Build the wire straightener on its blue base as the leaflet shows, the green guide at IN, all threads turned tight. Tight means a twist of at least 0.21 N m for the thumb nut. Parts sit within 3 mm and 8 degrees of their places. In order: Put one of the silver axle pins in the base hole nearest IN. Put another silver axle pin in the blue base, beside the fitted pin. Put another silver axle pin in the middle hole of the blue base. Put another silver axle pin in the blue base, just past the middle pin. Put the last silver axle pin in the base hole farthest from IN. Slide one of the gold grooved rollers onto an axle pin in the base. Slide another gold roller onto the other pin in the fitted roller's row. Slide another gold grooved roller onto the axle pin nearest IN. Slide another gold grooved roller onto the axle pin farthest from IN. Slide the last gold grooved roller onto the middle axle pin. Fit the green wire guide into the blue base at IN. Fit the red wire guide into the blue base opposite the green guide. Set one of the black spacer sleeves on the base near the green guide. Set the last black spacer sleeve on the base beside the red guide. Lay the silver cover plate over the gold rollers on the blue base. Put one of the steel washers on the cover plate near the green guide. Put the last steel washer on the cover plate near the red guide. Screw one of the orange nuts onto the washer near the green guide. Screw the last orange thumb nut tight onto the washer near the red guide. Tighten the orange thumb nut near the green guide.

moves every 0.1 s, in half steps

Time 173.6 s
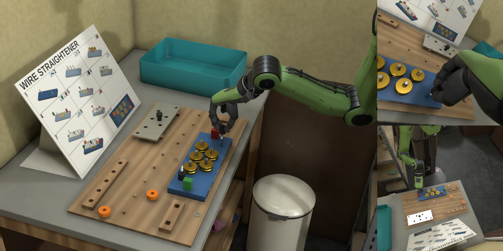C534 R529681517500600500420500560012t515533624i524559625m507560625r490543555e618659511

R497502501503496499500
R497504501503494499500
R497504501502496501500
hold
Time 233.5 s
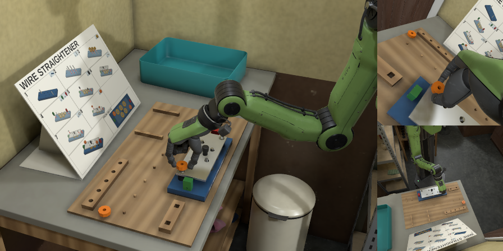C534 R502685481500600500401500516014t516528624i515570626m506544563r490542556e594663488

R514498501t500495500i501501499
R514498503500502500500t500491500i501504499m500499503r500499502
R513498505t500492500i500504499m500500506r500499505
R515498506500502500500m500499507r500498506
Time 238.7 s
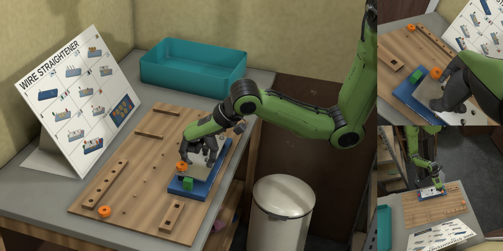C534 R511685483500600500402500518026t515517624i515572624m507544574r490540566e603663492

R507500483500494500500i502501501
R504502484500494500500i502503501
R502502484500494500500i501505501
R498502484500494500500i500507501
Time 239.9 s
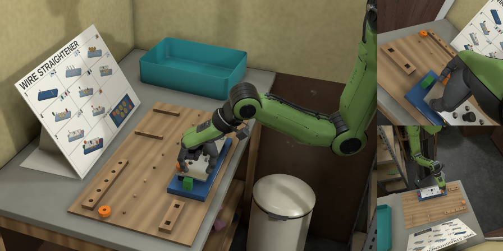C534 R510686476500600500400500509027t515517624i517575625m507544574r490540566e601664486

R482500502i497514500
R487502506i497509500
R488500508500502500500i497504500
R490498509500504500500i498500500
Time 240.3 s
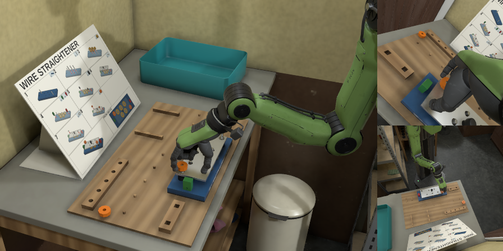C534 R507686477500600500400500510034t515517624i514588625m507544574r490540566e598664486

R492500510500504500500i500495500
R494502510500504500500i502490500
R494500510500504500500i502490500
R497500512500504500500i501491500
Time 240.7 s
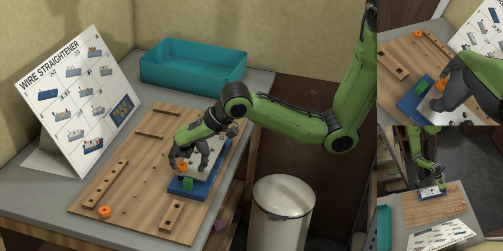C534 R505686478500600500401500513031t515517624i515582626m507544574r490540566e597663487

R499500513500506500500i500492499
R503500514500506500500i499492499
R505500515500506500500i499491499
R508500514i499491499
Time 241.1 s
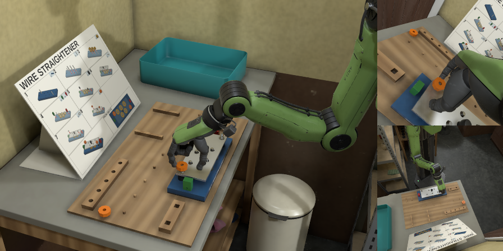C534 R504686481500600500401500516030t515517624i515580625m507544574r490540566e597663489

R511500511500504500500i500490499
R513500510500504500500
R514500508i501489499
R516500504500502500500
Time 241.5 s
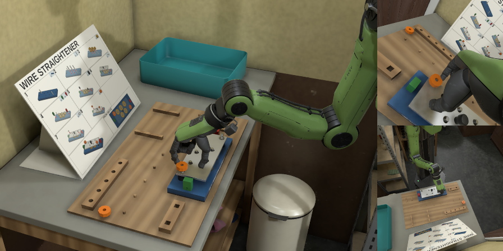C534 R506686483500600500402500519029t515517624i514579625m507544574r490540566e598663491

R516500502
R518500498i502489499
R517498496
R514498492
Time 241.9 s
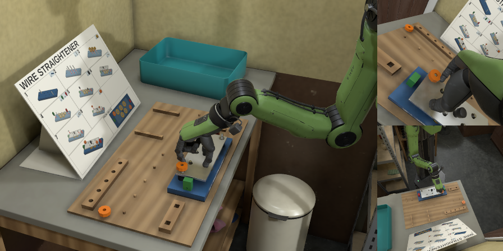C534 R509686484500600500402500519027t515517624i514574625m507544574r490540566e601663492

R512500492500498500500i502494500
R511500489500496500500i502497500
R510500487500496500500
R508500486500494500500i501502501
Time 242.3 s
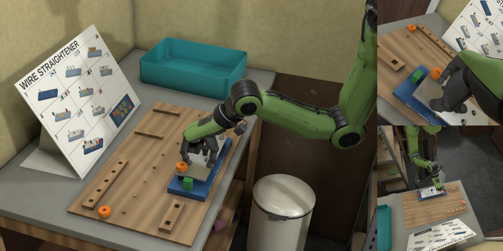C534 R511686482500600500402500518024t515517624i516569625m507544574r490540566e603663492

R506502485i501504501
R504502484500494500500i501505501
R502502484500494500500i500506501
R498502484501494498500i500507500
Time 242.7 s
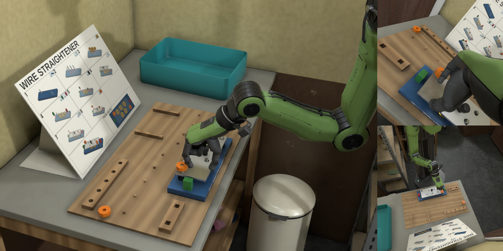C534 R512686480499600500401499514025t515517624i516570625m507544574r490540566e604664490

R493500484501494498500i500508500
R491500484500494500500i500509500
R491502486i500510501
R487502489500496500500i499511501
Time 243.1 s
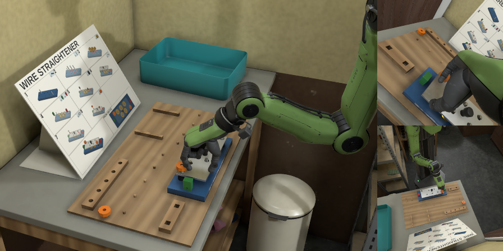C534 R512686477500600500401500511026t515517624i516572625m507544574r490540566e603664487

R486502492i499512501
R483500493500498500500
R483500495i498514501
R483500500i498514500
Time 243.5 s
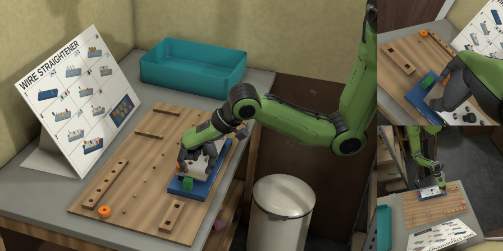C534 R509686476500600500400500509027t515517624i517574626m507544574r490540566e601664486

R483500504i497513500
R487500506500502500500
R488500508i497505499
R490500509500504500500i498500499
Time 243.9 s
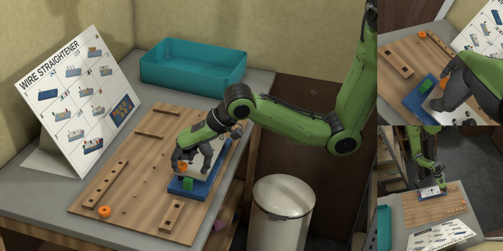C534 R507686476500600500400500510033t515517624i515585626m507544574r490540566e598664486

R491500512500504500500i498498500
R493500512500506500500i499496500
R495500513i499495500
R497500514500506500500i500494500
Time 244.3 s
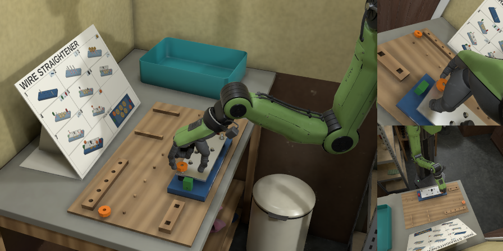C534 R505686478500600500401500513032t515517624i514583625m507544574r490540566e597663487

R497500514i500494500
R496500511500504500500i500493500
R494500510i500493500
R493500508500504500500
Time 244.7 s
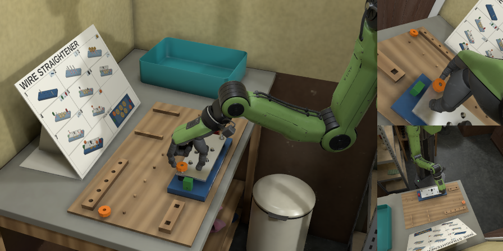C534 R504686480500600500401500515029t515517624i514579626m507544574r490540566e596663489

R493500506i500495500
hold
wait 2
R502500501i501498499
R506500502i501499499
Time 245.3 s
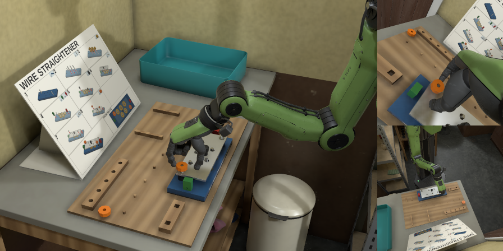C534 R503686481500600500401500517028t515517624i515575626m507544574r490540566e595663489

R511500504
R514498503500502500500
R514498503
R513500505500502500500
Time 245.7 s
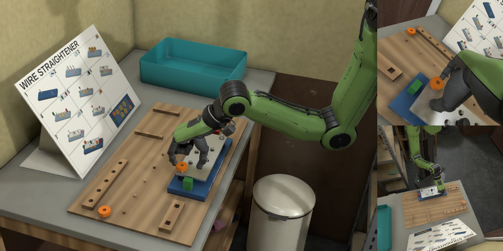C534 R505686482500600500402500517030t515517624i515580625m507544574r490540566e597663490

R513500505500502500500i500494500
R515500506500502500500i500493500
R516500504500502500500i501492500
R514502501i501491500
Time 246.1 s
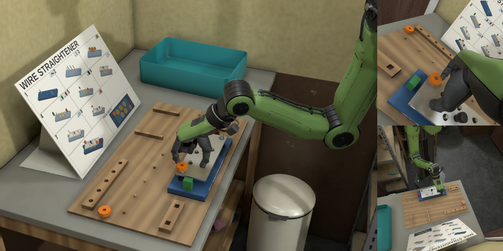C534 R507686483499600500402499519030t515517624i514581625m507544574r490540566e599663492

R515502500i501490499
R515500495
R516500493i502490499
R513500490500498500500
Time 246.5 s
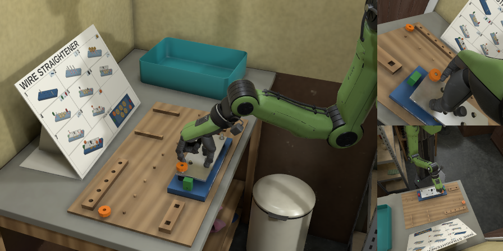C534 R509686484500600500402500519028t515517624i514577625m507544574r490540566e602663492

R513500490500496500500i503492500
R510500487
R508500486500496500500i502498500
R506502485501494498500i501501500
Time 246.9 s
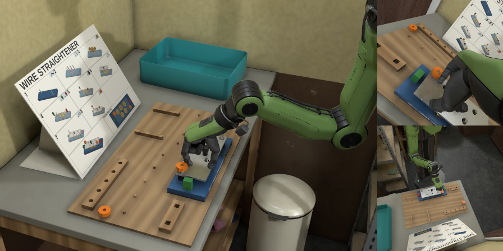C534 R512686482499600500401499517024t515517624i516569625m507544574r490540566e604663491

R502502484501494498500i500504500
R500500485500494500500i500506501
R499500487i499506501
R496500488500496500500i499507501
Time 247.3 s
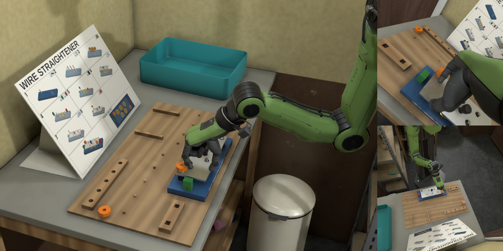C534 R512686479500600500401500513025t515517624i516571625m507544574r490540566e604664489

R492502486500496500500i499508501
R490502487500496500500i500509500
R489502489500496500500i500510500
R486502492i499511500
